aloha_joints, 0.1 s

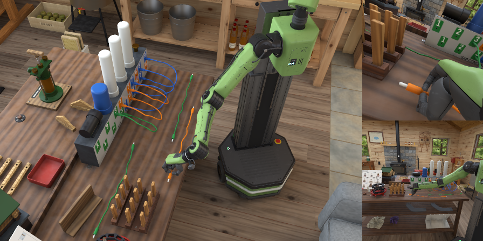R joints 18 45 61 -85 109, 422 -659 836, 17 -17 -97, -52 -85 6, 0, tips 18 37 105, 19 54 107, 7 44 68, -10 40 61. Torso joints 726. Base. Camera 1353 -774 2345, -64 11 -76, 17 99 0
[0.323, 0.791, 1.057, -1.475, 1.897, 0.00, 0.018, 0.037, 0.105, 0.019, 0.054, 0.107, 0.007, 0.044, 0.068, -0.010, 0.040, 0.061, 0.726, 0.000, 0.000, 0.000]

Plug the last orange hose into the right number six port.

[0.263, 0.848, 1.316, -1.702, 2.027, 0.00, 0.019, 0.046, 0.101, 0.021, 0.045, 0.102, 0.007, 0.044, 0.065, -0.010, 0.041, 0.058, 0.726, 0.000, 0.000, 0.000]
